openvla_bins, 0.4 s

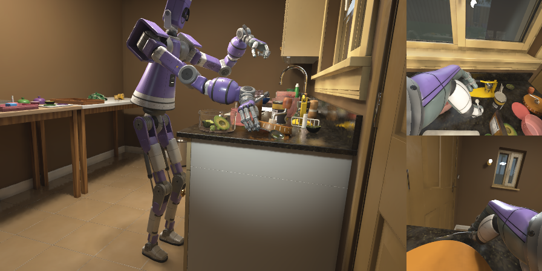R 199 -32 989, 23 89 -40, -47 -26 -84, 0, tips 15 39 124, 22 49 125, 4 49 124, -12 50 121. L 333 -467 1557, -12 89 -44, -99 -7 12, 44, tips 15 -17 124, 24 -77 126, 6 -76 125, -10 -40 66. Base. Camera 1099, 4 -98 -19

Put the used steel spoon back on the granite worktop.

127 132 129 132 132 118 0 128 128 128 128 128 128 128 128 128 128 128 128 128 128 128 128 128 128 116 128 128 128 128 128 128 128 128 128 128 128 128 128 128 128
